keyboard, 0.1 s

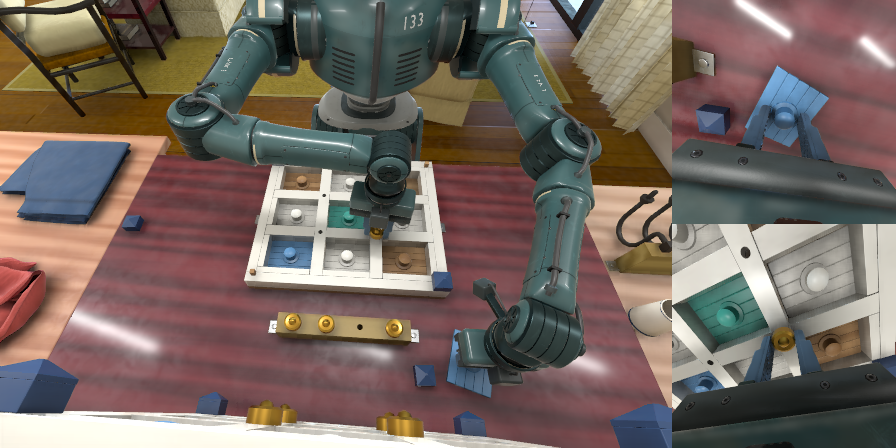R 74 537 327, 0 100 0, 98 0 -22, 29. L 231 576 82, 0 100 0, 100 0 -6, 38. Base. Camera 599, -2 84 54, 100 2 0

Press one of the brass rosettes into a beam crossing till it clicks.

R> f3 x27
